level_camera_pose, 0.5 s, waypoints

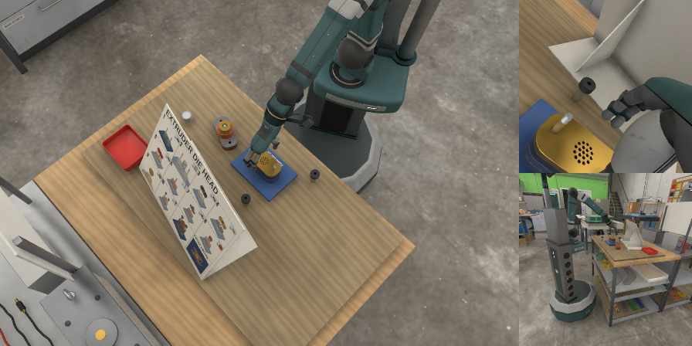R 30 1215 576, 3 100 -4, -72 0 -69, 78, tips 15 0 124, 21 94 126, 4 93 125. Base. Camera 2137, 1 92 39, 100 -1 0
R507804394503600496428500431078t500500500i500500500m500500500 B500500500

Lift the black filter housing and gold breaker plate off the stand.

R508806394503600496428500431072t500506500i500496500m500495500
